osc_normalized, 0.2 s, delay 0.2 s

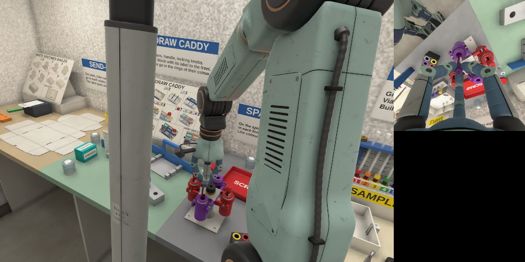R 272 228 1050, 0 -1 -100, 91 41 -1, 10, tips 0 -14 147, 11 6 146, -11 6 146. Base. Camera -225 36 1474, 81 38 -44, 46 -88 8

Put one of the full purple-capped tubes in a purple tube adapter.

[0.000, -0.001, -0.004, 0.000, 0.000, 0.000, 1.00, 0.000, 0.000, 0.000, 0.000, 0.000, 0.000, 0.000, 0.000, 0.000, 0.000, 0.000, 0.000]
